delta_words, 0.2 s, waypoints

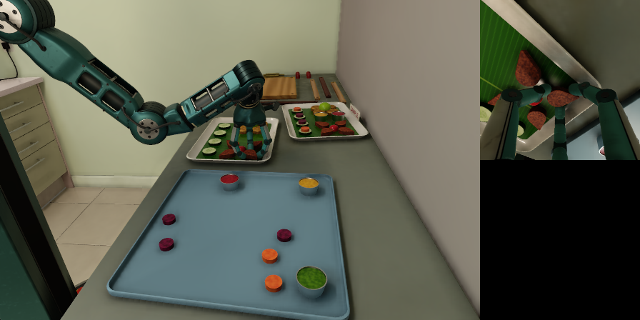R 7 407 839, 0 100 0, 1 0 -100, 35, tips 0 -25 152, 22 13 152, -23 13 152. Base. Camera 427, -3 46 89, 100 6 0

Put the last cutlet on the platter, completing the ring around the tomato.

R right 0 tipaway 0 open 1t500499500i501500500m499501500 B500500500
